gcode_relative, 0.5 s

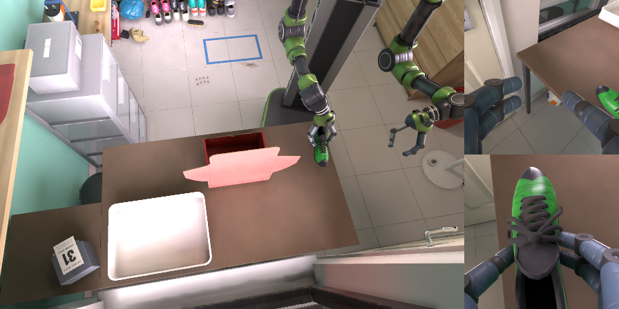R 504 14 73, 60 15 -79, 25 -97 0, 40, tips 0 -34 144, 12 24 146, -12 24 146. L 549 268 248, 78 -31 -55, -37 -93 0, 43, tips 0 31 145, 12 -29 147, -12 -29 147. Base. Camera 1102 -293 1171, -37 -5 -93, -23 97 3

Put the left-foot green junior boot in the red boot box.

T1 G91 G1 X-0.9 Y-51.5 Z80.9 A0.2 B0.0 C-15.8 S24.1
T2 G91 G1 X0.0 Y0.0 Z0.0 A0.0 B0.0 C0.0 S43.5
